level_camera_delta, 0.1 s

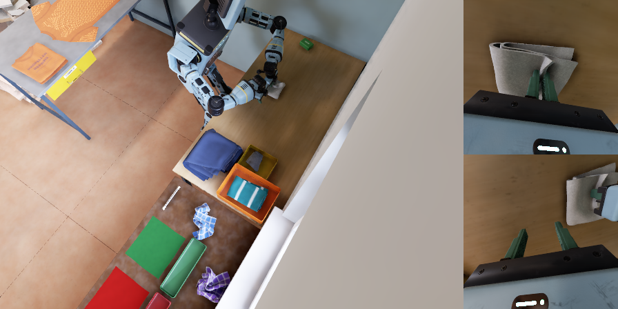R 159 1618 1101, 18 98 12, 48 -20 86, 56. L 237 1694 1265, 15 98 9, 54 -16 83, 8. Base. Camera 1725, -3 92 39, 100 3 0

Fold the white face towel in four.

R500500500 L504493504491500506497 B500500500
